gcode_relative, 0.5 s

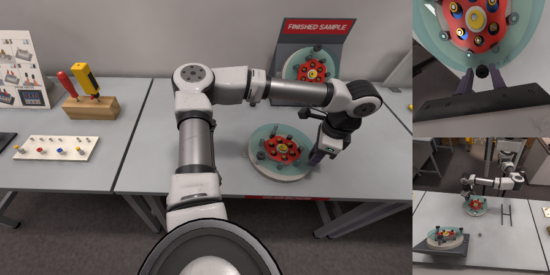R 586 -315 68, -1 0 -100, 91 -41 -1, 36. Base. Head 3 50. Camera 247 4 553, 64 3 -77, 5 -100 0

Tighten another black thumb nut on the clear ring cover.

G91 G1 X0.0 Y0.0 Z0.0 A0.0 B0.0 C1.7 S0.2
